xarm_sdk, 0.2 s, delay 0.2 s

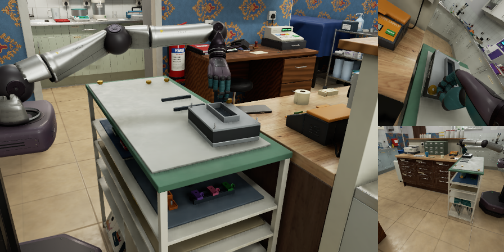R 711 -66 942, 0 0 -100, -27 -96 0, 0, tips 21 52 116, 22 58 124, 5 42 115, -10 43 56, -22 42 51. Base. Camera 236 -1030 1294, 32 86 -40, 94 -34 2
arm.set_servo_cartesian([710.5, -65.6, 942.5, 179.7, 0.2, -15.7])
arm.set_gripper_position(0)
arm.move_thumb(20.7, 52.0, 116.4)
arm.move_index(22.0, 57.6, 123.9)
arm.move_middle(5.1, 42.4, 115.1)
arm.move_ring(-10.0, 43.0, 55.6)
arm.move_little(-21.9, 41.7, 50.8)
base.move(0.0, 0.0, 0.0)

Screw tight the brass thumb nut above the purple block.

arm.set_servo_cartesian([714.0, -66.8, 940.2, 179.9, 0.2, -15.5])
arm.set_gripper_position(1)
arm.move_thumb(16.5, 47.6, 120.7)
arm.move_index(22.0, 55.7, 123.3)
arm.move_middle(5.5, 52.4, 123.6)
arm.move_ring(-10.0, 41.0, 61.6)
arm.move_little(-20.9, 39.7, 55.8)
base.move(0.4, -0.2, 0.0)
